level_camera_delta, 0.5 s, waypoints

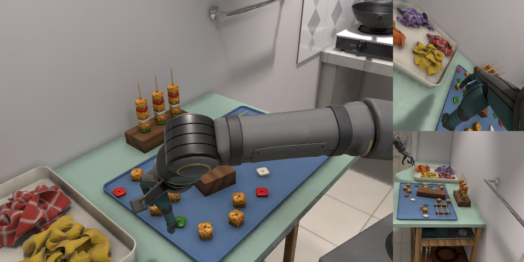R -81 427 445, 1 100 -2, -53 2 85, 41, tips 13 1 102, 13 73 99, 5 37 62. Base. Camera 578, -2 51 86, 100 5 0

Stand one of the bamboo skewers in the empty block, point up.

R527510619492490497475t501519489i501485493m500500500 B500500500
